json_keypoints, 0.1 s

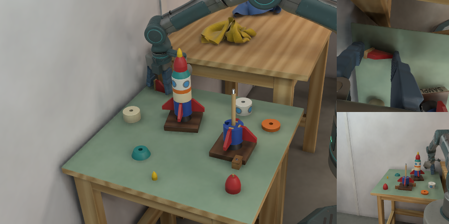R 749 28 16, 0 -14 -99, -97 25 -3, 66. Base. Camera 151 1320 823, 36 -77 -54, -92 -38 -7
{"arm": {"points": [749.0, 44.9, 135.2, 790.3, 16.8, 17.9, 707.2, 38.4, 15.0]}, "base": [0.0, 0.0, 0.000]}

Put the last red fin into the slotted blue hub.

{"arm": {"points": [748.0, 45.5, 135.8, 789.2, 17.4, 18.5, 706.2, 39.0, 15.6]}, "base": [0.1, -0.1, 0.000]}
